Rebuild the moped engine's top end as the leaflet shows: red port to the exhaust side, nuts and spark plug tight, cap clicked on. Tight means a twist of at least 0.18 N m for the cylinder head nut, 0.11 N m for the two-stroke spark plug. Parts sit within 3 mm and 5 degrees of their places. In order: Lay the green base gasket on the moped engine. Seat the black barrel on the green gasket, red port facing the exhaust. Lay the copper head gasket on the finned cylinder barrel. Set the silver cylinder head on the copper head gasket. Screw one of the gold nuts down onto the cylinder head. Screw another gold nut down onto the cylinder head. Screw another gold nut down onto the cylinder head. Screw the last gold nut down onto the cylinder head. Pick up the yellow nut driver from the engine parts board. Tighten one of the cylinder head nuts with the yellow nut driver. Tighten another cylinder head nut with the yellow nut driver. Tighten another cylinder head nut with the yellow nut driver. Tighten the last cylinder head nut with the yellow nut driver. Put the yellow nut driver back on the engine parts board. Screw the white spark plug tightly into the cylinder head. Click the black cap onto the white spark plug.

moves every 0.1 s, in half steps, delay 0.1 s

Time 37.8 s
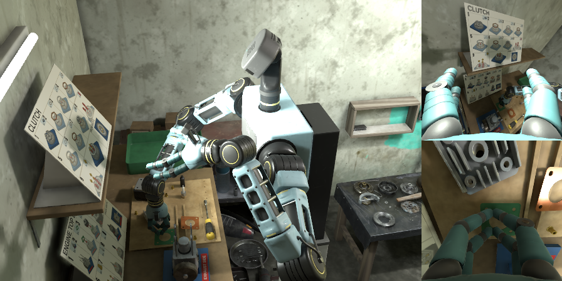C533 R439814573501600500600499509000t519495631i519508631m481507631r481495631e473725632 L465666490418533547541477588111t519566631i519434631m481434631r481566631e546705428

R502464502e492480511
Ri500494498
R500488502
Rt500503499i500495498m500495498
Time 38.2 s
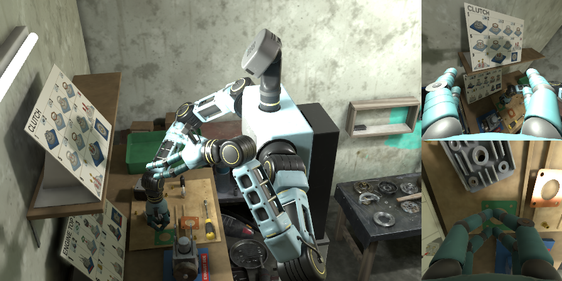C533 R439810573501600500600499509000t519496631i519508631m481507631r481495631e472723634 L465666490418533547541477588111t519566631i519434631m481434631r481566631e546705428

hold
hold
Rt500499500i500499499m500499499r500501499
Rt500482502i500515502m500516502r500483502
Rt500464501i500533501m500534501r500464501
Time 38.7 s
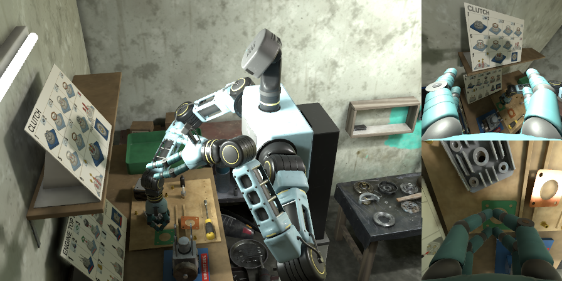C533 R439809573501600500600499508000t519495631i519508631m481507631r481495631e472723634 L465666490418533547541477588111t519566631i519434631m481434631r481566631e546705428

Rt500463500i500537500m500538500r500461500
Rt500474498
Rm500514498
Rt500496499
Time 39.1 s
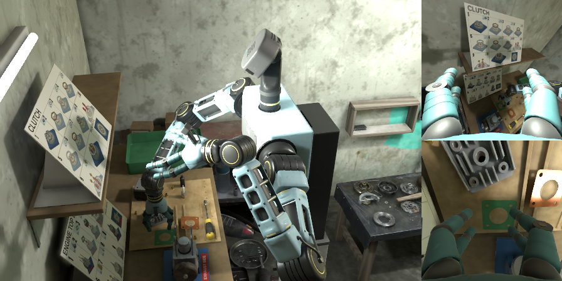C533 R439809573501600500600499508073t519455632i519543632m481544632r481457632e472723634 L465666490418533547541477588111t519566631i519434631m481434631r481566631e546705428

R502498502i500502499m500501499r500498499
hold
hold
hold
R504498499500522500500
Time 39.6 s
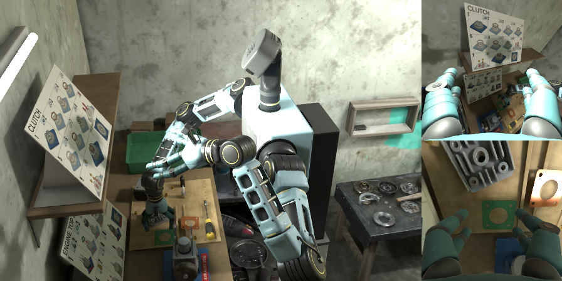C533 R439809573501600500600499509078t519453631i519547631m481546631r481453631e472723634 L465666490418533547541477588111t519566631i519434631m481434631r481566631e546705428

R508498497500546500500
R511498494500572500500
R515500494500592500500
R515500494500608500500
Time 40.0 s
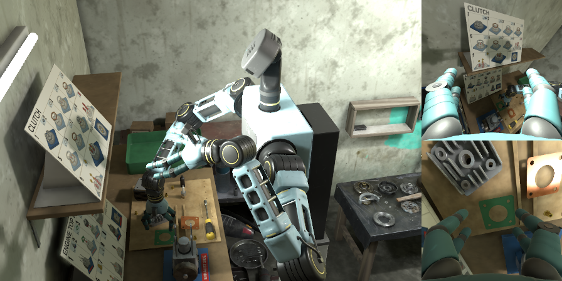C533 R440809572501600500598499482078t519453631i519547631m481546631r481453631e472724634 L465666490418533547541477588111t519566631i519434631m481434631r481566631e546705428

R515500494500620500500
R513500494500626502500
R513502494500626502500
R513504494500618502500
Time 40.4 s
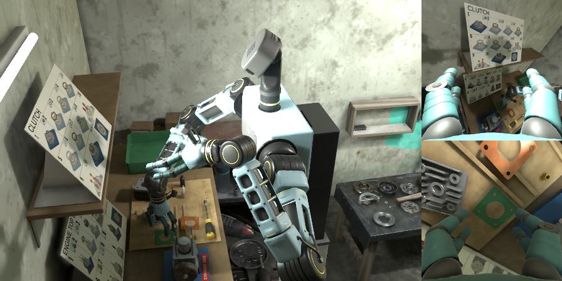C533 R442809571501600500567499425078t519453631i519547631m481546631r481453631e475727634 L465666490418533547541477588111t519566631i519434631m481434631r481566631e546705428

R511508494500604500500
R510516497500580500500e509516493
R506522499500556500500
R502518502500532500500
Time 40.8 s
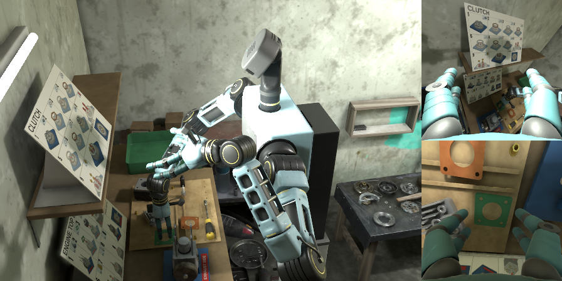C533 R443812570500600500514500401078t519453631i519547631m481546631r481453631e478731633 L465666490418533547541477588111t519566631i519434631m481434631r481566631e546705428

hold
hold
hold
hold
R502516500
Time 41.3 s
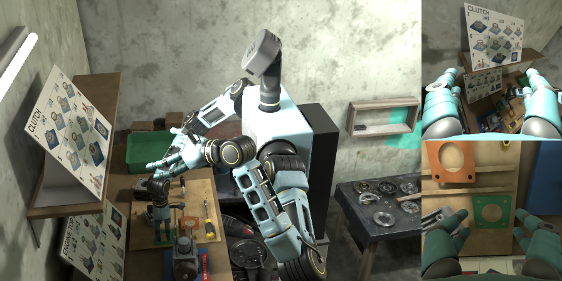C533 R443813570500600500507500400078t519453631i519547631m481546631r481453631e478732633 L465666490418533547541477588111t519566631i519434631m481434631r481566631e546705428

R502534500
R502544500
R502540500
R502526502
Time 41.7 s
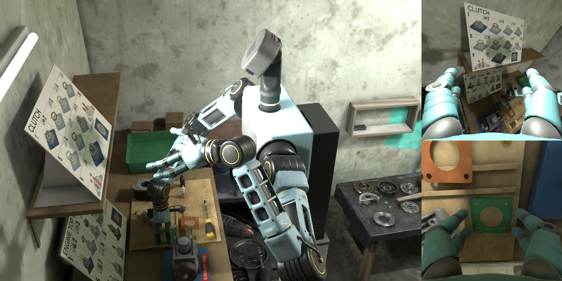C533 R443818569501600500507500400078t519453631i519547631m481546631r481453631e479733631 L465666490418533547541477588111t519566631i519434631m481434631r481566631e546705428

hold
hold
hold
hold
Rt500504500i500495500m500494500r500505500
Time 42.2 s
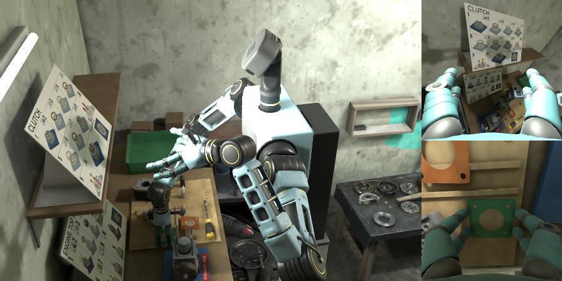C533 R443820569500600500507500400078t519453631i519547631m481546631r481453631e479735630 L465666490418533547541477588111t519566631i519434631m481434631r481566631e546705428

hold
Rt500505500i500495500m500494500r500505500
Rt500505500i500495500m500494500r500505500
Rt500505500i500495500m500495500r500505500
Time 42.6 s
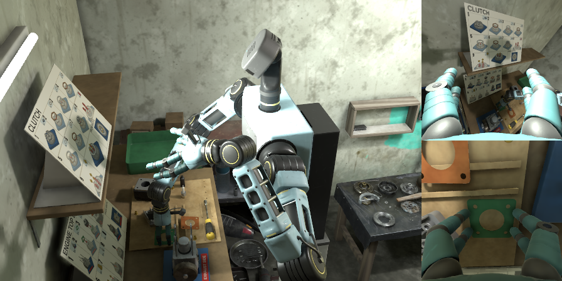C533 R443820569500600500507500400069t519457631i519542631m481541631r481457631e479735630 L465666490418533547541477588111t519566631i519434631m481434631r481566631e546705428

Rt500505500i500495500m500495500r500505500
Rt500505500i500495500m500495500r500505500
Rt500505500i500495500m500495500r500505500
Rt500505500i500495500m500501500r500505500
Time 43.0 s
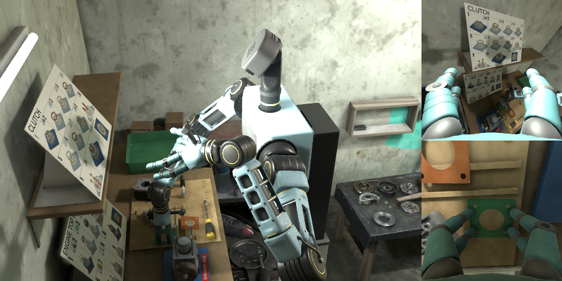C533 R443820569500600500507500400059t519462631i519537631m481537631r481462631e479735630 L465666490418533547541477588111t519566631i519434631m481434631r481566631e546705428

Rt500502500i500497500m500497500r500503500
Rt500506499i500490499m500490499r500509499
Rt500510499i500483498m500483498r500516498
Rt500512498i500481497m500481497r500518497
R500496502
R500490502
R500482502
R502472502
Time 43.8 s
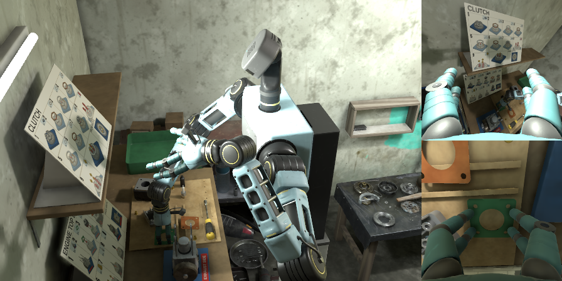C533 R443820569500600500507500400059t519463631i519537631m481537631r481463631e479734630 L465666490418533547541477588111t519566631i519434631m481434631r481566631e546705428

R502464502
R502464502
hold
hold
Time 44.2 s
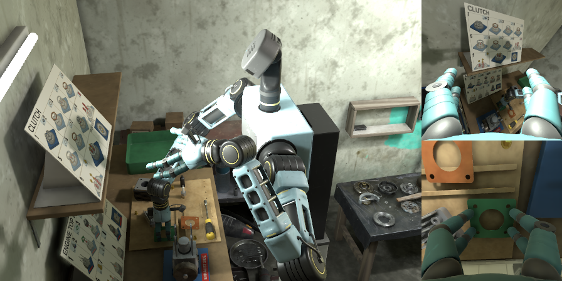C533 R443815570500600500507500400059t519463631i519537631m481537631r481463631e479733632 L465666490418533547541477588111t519566631i519434631m481434631r481566631e546705428

hold
hold
R502470500498502502500
R502438500497502505500
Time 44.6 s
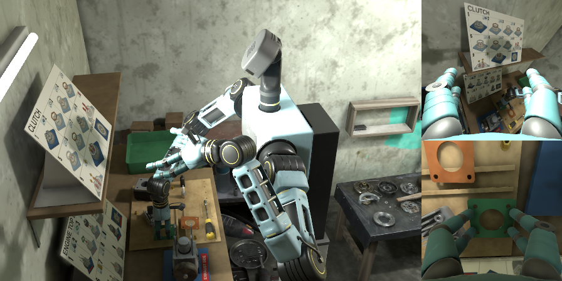C533 R443814569500600500507500400059t519463631i519537631m481537631r481463631e478733633 L465666490418533547541477588111t519566631i519434631m481434631r481566631e546705428

R506400497493500509500
R509378493488500514500
R516358484483500521500
R520348473477500524500
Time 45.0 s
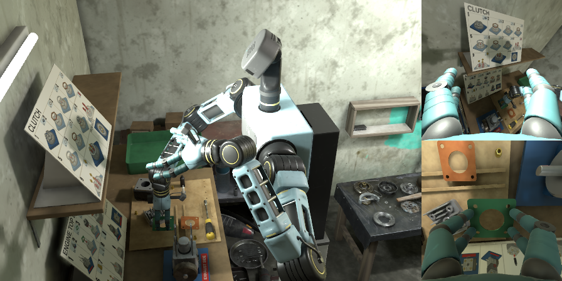C533 R444798568494600495507496400059t519463631i519537631m481537631r481463631e478729638 L465666490418533547541477588111t519566631i519434631m481434631r481566631e546705428

R532346455479500521500
R540352440486500516500e475472492
R548368416497500505500e453482442
R558386399505500493500
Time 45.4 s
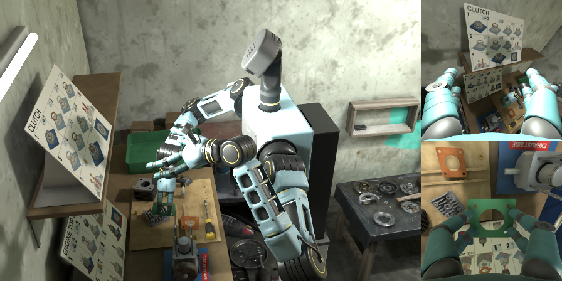C533 R448774561483597485508486401059t519463631i519537631m481537631r481463631e477724644 L465666490418533547541477588111t519566631i519434631m481434631r481566631e546705428

R565412379516500482500
R572436370521500475500e443482330
R573472374521500475500e458476336
R565504388517500479500e480482359
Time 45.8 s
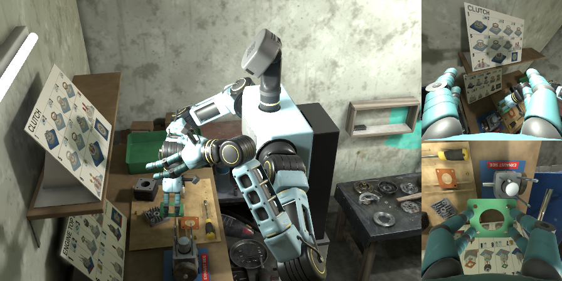C533 R458760541493599493506494400059t519463631i519537631m481537631r481463631e468722624 L465666490418533547541477588111t519566631i519434631m481434631r481566631e546705428

R547534422
R530548455505500493500
R514540484
R506524497
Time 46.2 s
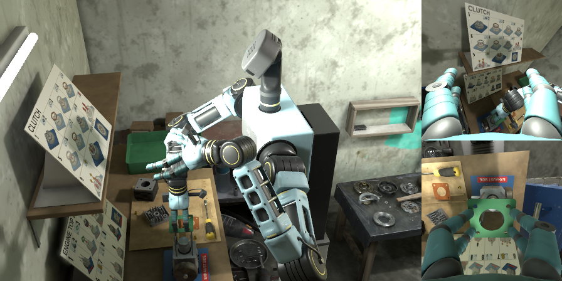C533 R466765529500600500506500400059t519463631i519537631m481537631r481463631e466721605 L465666490418533547541477588111t519566631i519434631m481434631r481566631e546705427

hold
hold
hold
hold
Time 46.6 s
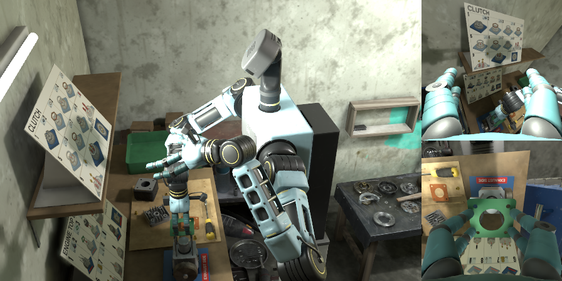C533 R466767528500600500506500400059t519463631i519537631m481537631r481463631e466722604 L465666490418533547541477588111t519566631i519434631m481434631r481566631e546705428

R503506504
R505512503
R505518503
R502518502
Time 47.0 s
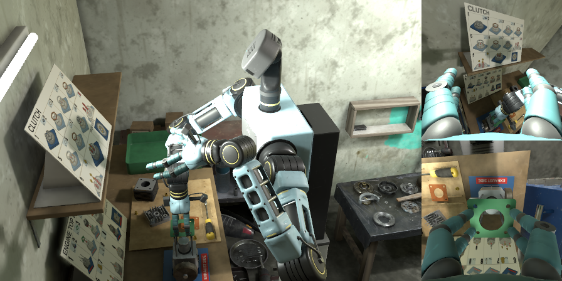C533 R466768528500600500506500400059t519463631i519537631m481537631r481463631e467722604 L465666490418533547541477588111t519566631i519434631m481434631r481566631e546705428

R502518502
R502518502
hold
hold
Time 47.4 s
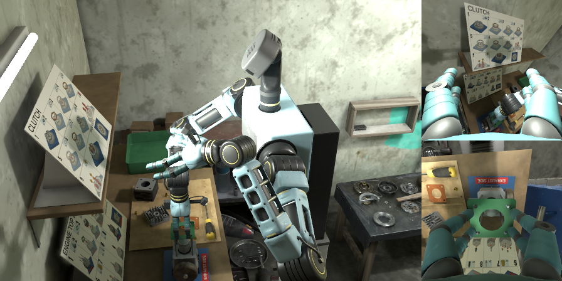C533 R467771528500600500506500400059t519463631i519537631m481537631r481463631e467723604 L465666490418533547541477588111t519566631i519434631m481434631r481566631e546705428

hold
hold
R502518502
R502536502
R502552502
